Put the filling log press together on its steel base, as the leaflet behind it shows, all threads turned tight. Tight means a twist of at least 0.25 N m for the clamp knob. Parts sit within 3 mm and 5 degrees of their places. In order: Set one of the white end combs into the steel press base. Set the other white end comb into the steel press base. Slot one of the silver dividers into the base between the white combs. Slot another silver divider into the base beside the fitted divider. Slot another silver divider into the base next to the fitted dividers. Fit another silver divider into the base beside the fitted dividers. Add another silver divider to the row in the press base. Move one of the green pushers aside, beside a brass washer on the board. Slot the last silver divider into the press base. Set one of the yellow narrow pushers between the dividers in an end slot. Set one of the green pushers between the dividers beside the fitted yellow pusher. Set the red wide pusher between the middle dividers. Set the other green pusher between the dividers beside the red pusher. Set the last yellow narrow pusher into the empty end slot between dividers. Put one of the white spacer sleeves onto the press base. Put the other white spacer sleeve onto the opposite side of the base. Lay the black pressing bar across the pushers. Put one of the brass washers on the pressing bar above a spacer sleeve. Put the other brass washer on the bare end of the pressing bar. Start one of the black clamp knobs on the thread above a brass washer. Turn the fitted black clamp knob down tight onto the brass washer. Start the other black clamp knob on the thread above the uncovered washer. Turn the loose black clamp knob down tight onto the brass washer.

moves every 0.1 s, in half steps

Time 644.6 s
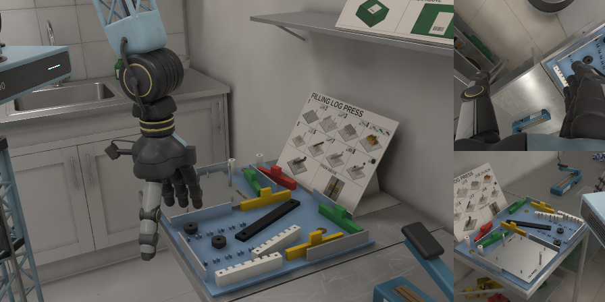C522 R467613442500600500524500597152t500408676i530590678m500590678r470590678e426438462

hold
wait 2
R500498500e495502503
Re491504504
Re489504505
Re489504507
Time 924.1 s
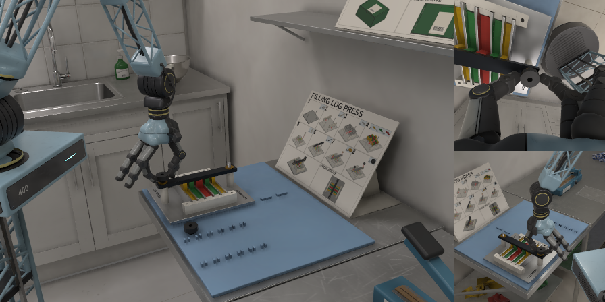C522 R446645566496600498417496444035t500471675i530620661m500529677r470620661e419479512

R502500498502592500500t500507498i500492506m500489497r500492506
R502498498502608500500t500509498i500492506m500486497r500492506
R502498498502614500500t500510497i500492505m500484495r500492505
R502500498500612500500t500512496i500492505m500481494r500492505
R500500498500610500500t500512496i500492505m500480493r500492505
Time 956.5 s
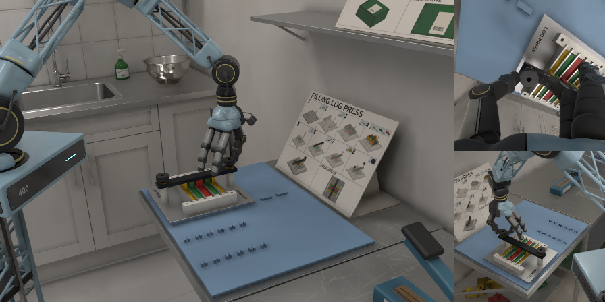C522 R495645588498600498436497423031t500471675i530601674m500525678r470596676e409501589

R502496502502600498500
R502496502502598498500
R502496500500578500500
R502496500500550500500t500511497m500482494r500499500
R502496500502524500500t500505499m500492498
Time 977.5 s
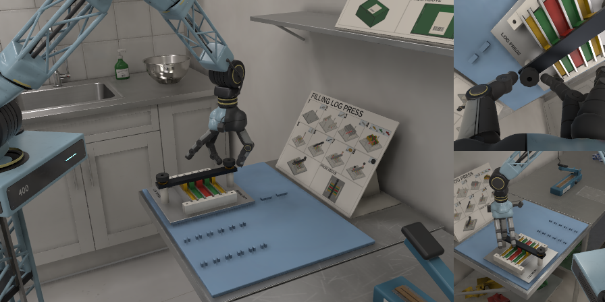C522 R496645589499600501404498528045t500465676i530624657m500533678r470624657e441498523

R500500500500400502500
R500500500500400502500
R496500501500400500500
R498500500500410500500t500502500m500497500
R498502498500446500500t500505500m500494500
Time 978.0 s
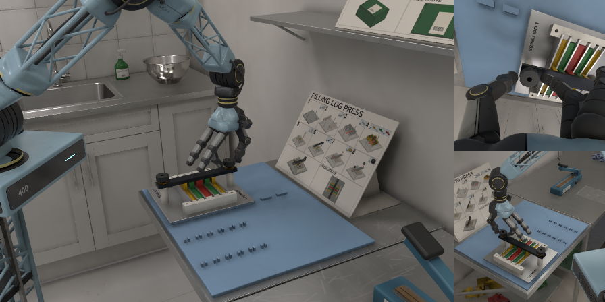C522 R496645589498600499419498441045t500465676i530624657m500533678r470624657e448505513

R500502500500480500500t500505500
Rt500505500m500494500
Rt500505500m500494500
Rt500505500m500499500
Rt500503499i500500501m500494498r500499501
R500500500500506500500t500508497i500496504m500485495r500494505
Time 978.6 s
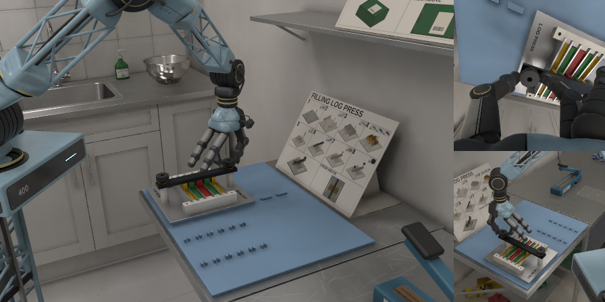C522 R496645589498600499425498434033t500471676i530624657m500528679r470624657e449506512

R500500500500526500500t500514495i500493506m500476491r500493506
R500498500500550500500t500517494i500493506m500472489r500492506
R500498500500574500500t500517494i500492506r500492506
R502498500502592500500i500492506r500492506
R502498500500598500500i500492506r500492505
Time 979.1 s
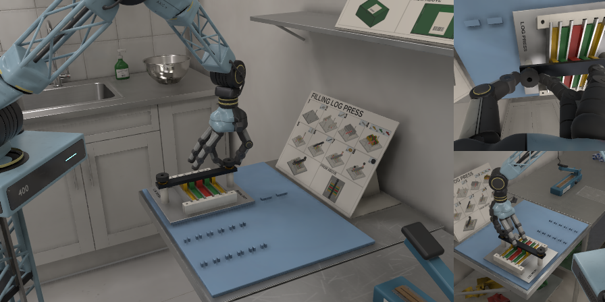C522 R496645589497600500404497472031t500472676i530615665m500526678r470614665e445502517

R500498500500600500500i500492505r500492505
R500498500500600498500i500492505r500492505
R500496500500600498500i500493504r500492505
R500498500500598500500i500493504r500492504
R500498500500598500500e470478548
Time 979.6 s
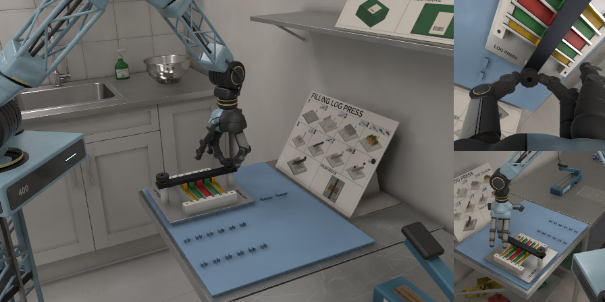C522 R496646589499600503426497567031t500472675i530603673m500526678r470600674e439496527

R500498500500600498500i500496502r500496502
R500498500500600498500i500497501r500496502
R500498500500598500500
R500498500500598500500i500497501
R500496500500600498500
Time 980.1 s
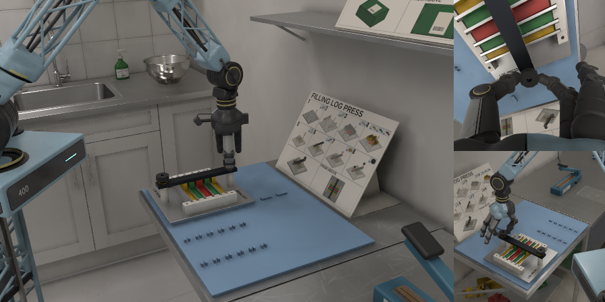C522 R496646589501600503500497600031t500472676i530597675m500526678r470595676e432492540

R500496500500600498500
R500498500500598500500
R500496502502598500500
R500496502500598498500
R500496502500600498500
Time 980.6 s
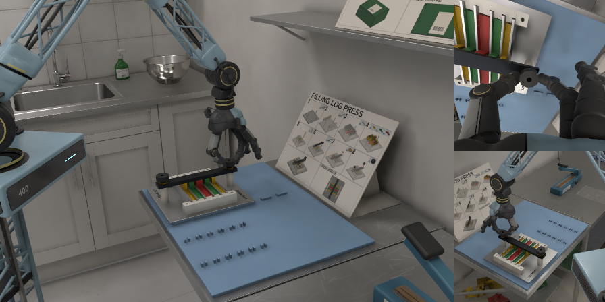C522 R496646588503600501585497552031t500471676i530596676m500525678r470594677e425491553

R500496502500600500500
R500496500502600500500
R500496500502602498500
R500496500500604498500e472508558
R500496500500604500500
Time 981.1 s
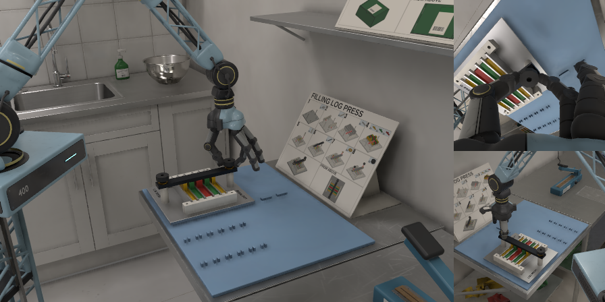C522 R496646588503600499595497470031t500471676i530596676m500525678r470594677e419492566

R500494502500602500500
R500494500500602500500
R500494500500604500500
R500494502500604500500
R502494502500602498500
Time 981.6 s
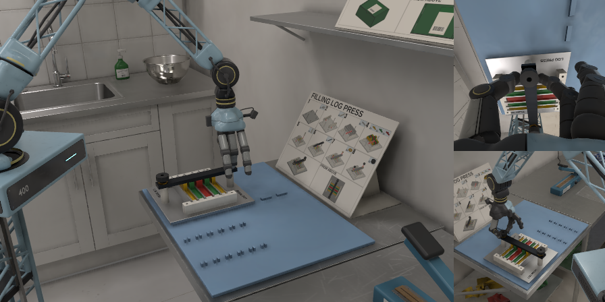C522 R495646588500600497530497404031t500471676i530596676m500525678r470594677e414496579

R502494502500588498500
R502494502502570500500e483514535
R502494500502560500500
R502494500500556500500
R502492502500556500500
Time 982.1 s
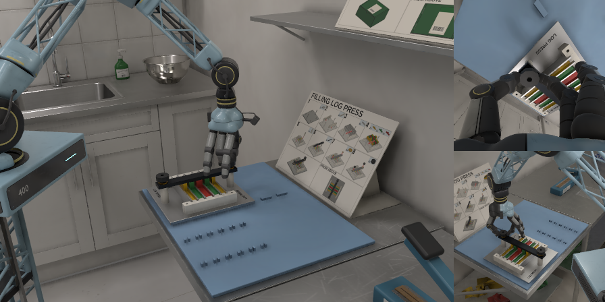C522 R495647588499600498459497409031t500472676i530596676m500526678r470594677e410500588

R502492500500556500500
R502494500502556500500
R502494500502556500500
R502492500502556500500
R502492502500556500500
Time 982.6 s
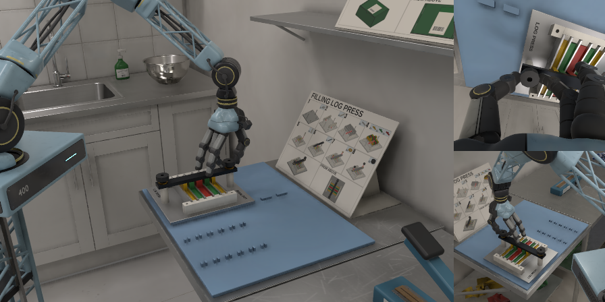C522 R495647589497600499416498445031t500472676i530596676m500526678r470594677e408504594

R502494500500556500500
R502494502500556500500
R502494502502544500500
R502494500502526500500
R500500500500496500500
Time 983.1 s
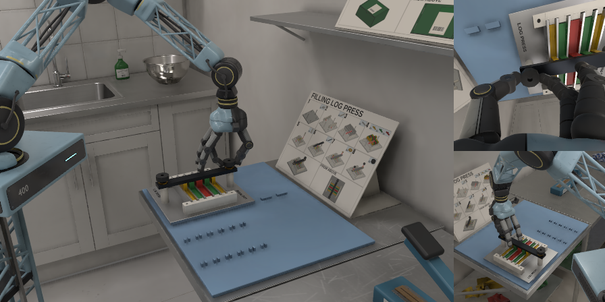C522 R496647588497600500402498482031t500473675i530596676m500527679r470594677e406507598

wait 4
Rt500512496i500499500m500477492
R500502500t500505499m500491498
Rt500499500i500501500m500500501
Ri500501500m500501500
R498502500t500499500
Rt500499500
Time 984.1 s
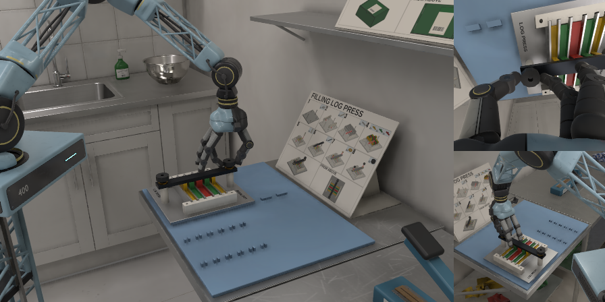C522 R496647589498600500402498478035t500471676i530596676m500530679r470594677e406506597

Rt500497500m500501499
Rt500493500i500508496m500505499r500509496
Rt500492500i500517490m500506499r500517491
R497500497t500495500i500521487m500503500r500521487
Rt500498500i500516489r500518487
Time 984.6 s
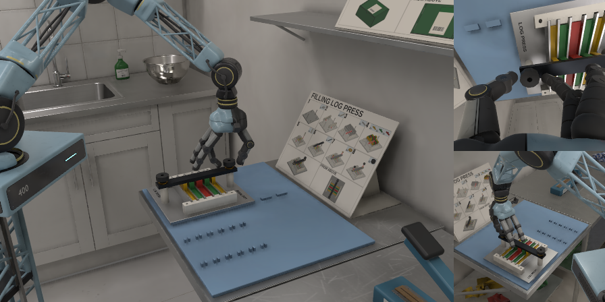C522 R495647588497600500402497478048t500464676i530614665m500535678r470613666e406506597

R500500498i500512491m500499500r500513490
Ri500507494r500508493
Ri500505496r500505496
hold
hold
R500494500
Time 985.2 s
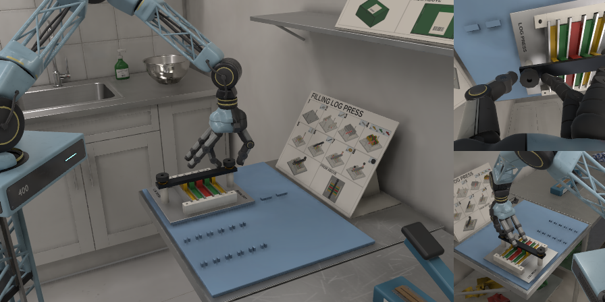C522 R495647588497600500402497478047t500464676i530625657m500534678r470625657e406506597

R500482500
R500468498498496500500t500496500m500503500
R498456498496488499500t500493500m500507500
R496446499495478497500t500490500m500510500
R493438497493470497500t500489500m500511500
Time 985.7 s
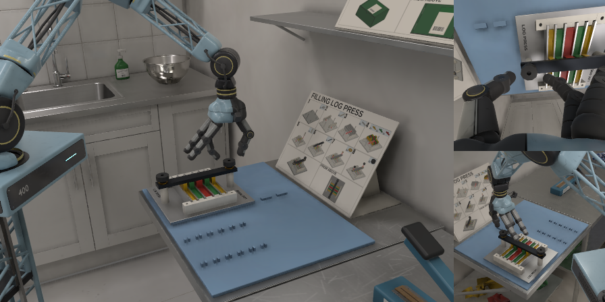C522 R495638588499600498405498470058t500458676i530625657m500540678r470625657e402501595

R492440493493466497500t500488500m500511500
R490446494493464495500t500488500m500511500
R487450489492464494500t500487500m500512500
R485450487492466493500t500489500m500510500
R482454484493466495500
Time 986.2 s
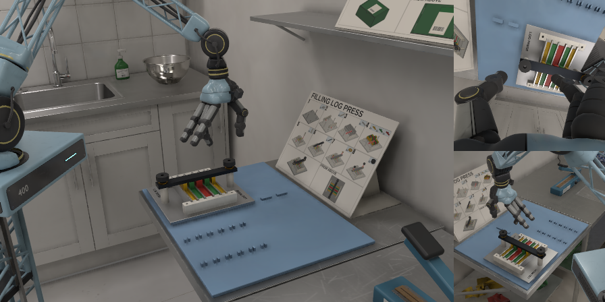C522 R492623586505600492420499441093t500441676i530625657m500557678r470625657e392491589

R479458480492464493500
R474464475492464493500
R467466471494466493500
R464474465494470493500
R464484465497474495500
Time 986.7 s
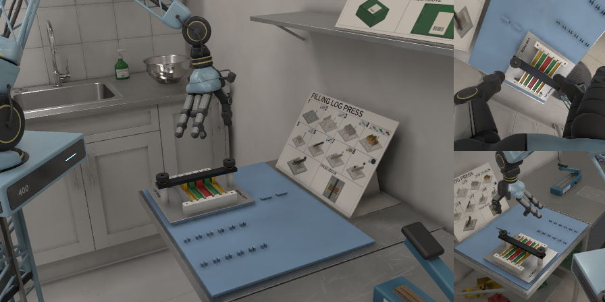C522 R485614579514598490443500418099t500438676i530625657m500560678r470625657e381479578

R469492472497480497500
R476496477497486497500
R482498482498492498500
R487500487500496500500
R494500493500498500500
